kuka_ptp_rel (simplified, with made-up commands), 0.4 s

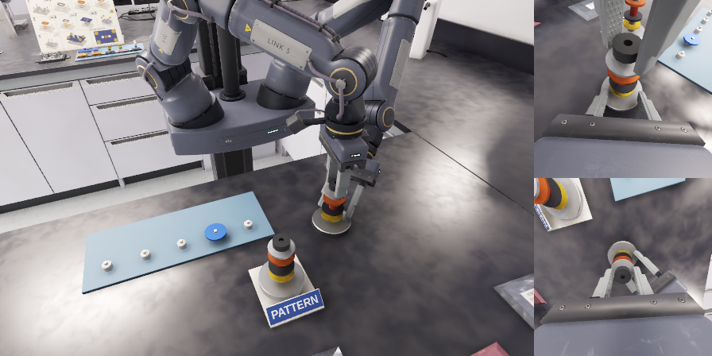R joints -26 59 5 62 -23 70 -41, 551 46 115, 0 0 -100, -99 17 0, 37. L joints 17 49 17 108 89 12 -155, 536 64 31, 43 -63 -65, -82 -57 0, 53. Torso joints 536. Base. Camera 961 -252 528, -73 27 -63, 37 93 -3

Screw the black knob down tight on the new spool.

R: PTP_REL {A1 4.61, A2 0.97, A3 9.65, A4 -0.47, A5 -8.31, A6 2.61, A7 -46.15}
